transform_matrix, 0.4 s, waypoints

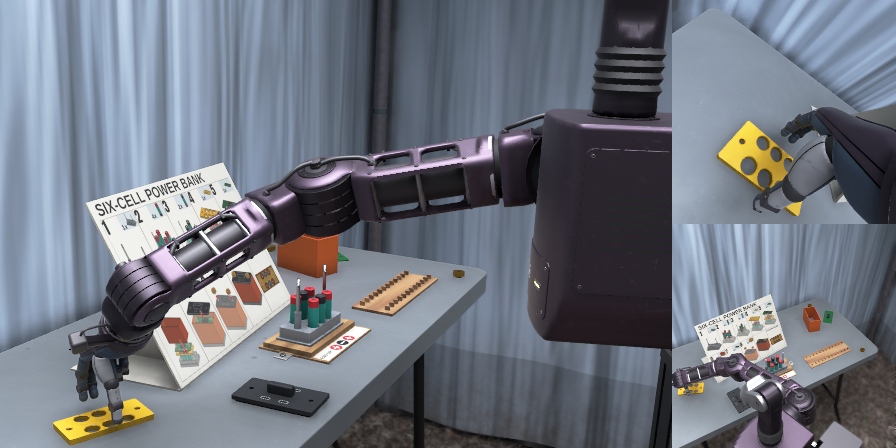R 649 -79 31, -1 0 -100, 74 -67 -1, 72, tips 12 -3 105, 20 82 105, 5 81 105, -9 34 55, -18 33 50. Base. Camera 246 811 505, 11 -97 -23, -99 -12 3
matrix: 0.669 0.743 -0.007 0.649 0.743 -0.669 0.001 -0.079 -0.004 -0.006 -1.000 0.031; gripper: 0.072; thumb: 0.012 -0.003 0.105; index: 0.020 0.082 0.105; middle: 0.005 0.081 0.105; ring: -0.009 0.034 0.055; little: -0.018 0.033 0.050
base: 0.000 0.000 0.000

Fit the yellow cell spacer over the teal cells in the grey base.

matrix: 0.679 0.734 -0.007 0.650 0.734 -0.679 0.000 -0.080 -0.005 -0.005 -1.000 0.011
